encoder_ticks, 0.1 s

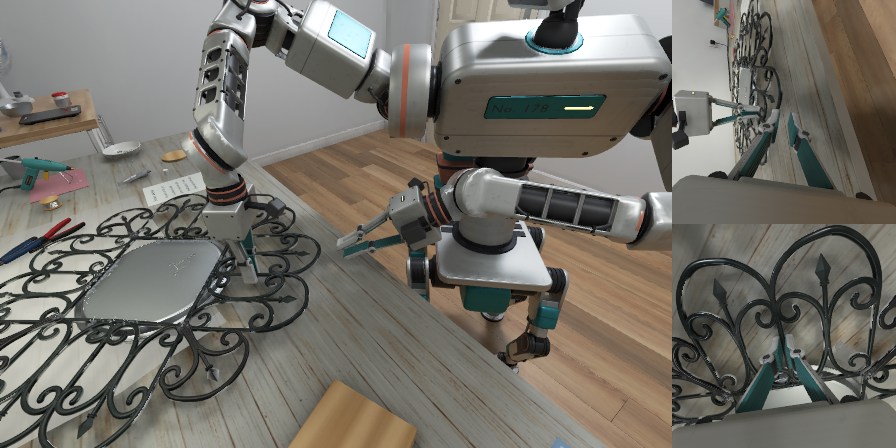R joints 5 124 -5 106 137 -69 115, 523 -558 30, 0 0 -100, 99 10 0, 6. L joints 97 -11 -90 91 -140 43 -76, 443 -373 50, 5 -86 -50, -2 50 -86, 16. Torso joints 127. Camera 962 -273 479, -80 -19 -57, -19 98 -6
2106,3460,1990,3249,3610,1266,3353,6,3150,1923,1023,3086,458,2532,1183,16,127

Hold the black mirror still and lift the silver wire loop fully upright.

2094,3477,2005,3275,3607,1284,3376,0,3150,1923,1023,3086,458,2532,1183,16,127
